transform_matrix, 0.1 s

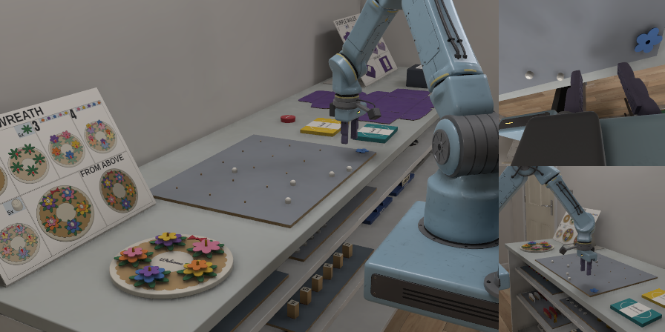R 436 -327 74, 0 1 -100, -10 -99 -1, 43. Base. Camera -142 1138 563, 48 -81 -34, -86 -51 -3
matrix: 0.995 -0.105 -0.001 0.436 -0.105 -0.994 0.007 -0.327 -0.002 -0.007 -1.000 0.074; gripper: 0.043
base: 0.000 0.000 0.000

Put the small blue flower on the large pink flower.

matrix: 0.995 -0.098 -0.001 0.431 -0.098 -0.995 0.006 -0.378 -0.001 -0.006 -1.000 0.068
